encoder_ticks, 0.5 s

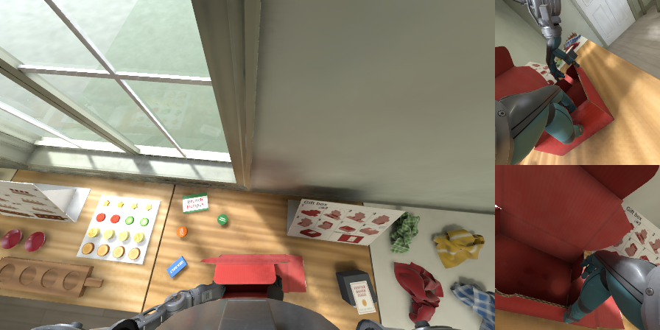R joints -35 31 -75 97 -69 -76 119, -33 -94 74, 3 2 -100, 97 -24 3, 85, tips 13 4 126, 20 116 119, 4 93 126, -12 96 121. L joints -43 47 -48 102 -35 2 5, -16 136 54, 21 -10 -97, -6 99 -12, 0, tips 14 -39 122, 20 -57 123, 7 -45 58, -10 -43 56. Torso joints 675. Base. Head 0 69. Camera 215 1 963, 36 0 -93, 0 -100 0
1650,2396,1194,3147,1260,1179,3407,85,13,4,126,20,116,119,4,93,126,-12,96,121,1559,2580,1498,3209,1646,2073,2103,0,14,-39,122,20,-57,123,7,-45,58,-10,-43,56,675,0,0,2048,2048,2830

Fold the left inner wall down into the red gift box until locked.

1659,2407,1215,3166,1332,1213,3369,38,16,32,126,20,77,127,4,92,126,-12,96,121,1563,2579,1497,3203,1648,2075,2103,1,14,-37,122,20,-60,124,7,-45,59,-10,-43,56,673,0,0,2048,2048,2829
